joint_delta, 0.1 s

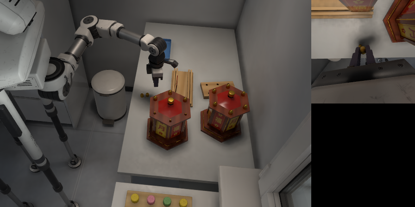R joints -72 98 81 112 79 95 137, 678 121 122, 1 -1 -100, 4 -100 1, 17. Torso joints 530. Base. Camera 564 -792 1102, 8 62 -78, 100 -9 3

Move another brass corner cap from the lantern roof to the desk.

R470464551520553466493483
